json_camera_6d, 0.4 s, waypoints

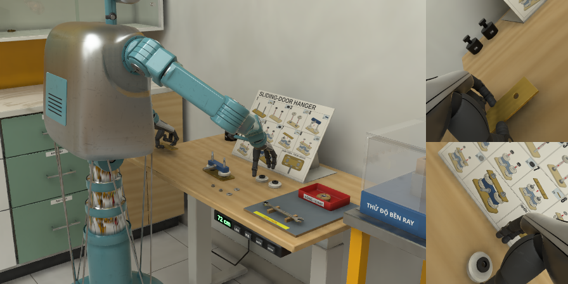R 186 102 1986, 0 95 31, 62 -24 75, 95, tips 16 -8 124, 21 102 125, 4 102 126. L -201 28 2310, 0 95 30, -81 18 -56, 17, tips 17 -25 107, 17 -68 108, 6 -45 63. Base. Camera 749, 0 -95 -31
{"right": {"position": [0.186, 0.102, 1.986], "rotation": [-0.785, -0.191, 0.590, 0.620, -0.241, 0.747], "gripper": 0.095, "thumb": [0.016, -0.008, 0.124], "index": [0.021, 0.102, 0.125], "middle": [0.004, 0.102, 0.126]}, "left": {"position": [-0.201, 0.028, 2.310], "rotation": [0.587, 0.240, -0.773, -0.810, 0.177, -0.560], "gripper": 0.017, "thumb": [0.017, -0.025, 0.107], "index": [0.017, -0.068, 0.108], "middle": [0.006, -0.045, 0.063]}, "base": [0.000, 0.000, 0.000]}

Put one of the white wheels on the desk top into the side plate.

{"right": {"position": [0.183, 0.133, 1.995], "rotation": [-0.785, -0.190, 0.590, 0.620, -0.241, 0.747], "gripper": 0.067, "thumb": [0.015, 0.007, 0.125], "index": [0.021, 0.088, 0.126], "middle": [0.004, 0.089, 0.125]}, "left": {"position": [-0.200, 0.027, 2.310], "rotation": [0.587, 0.240, -0.773, -0.809, 0.177, -0.560], "gripper": 0.002, "thumb": [0.017, -0.030, 0.104], "index": [0.018, -0.059, 0.105], "middle": [0.006, -0.044, 0.064]}, "base": [0.000, 0.000, 0.000]}
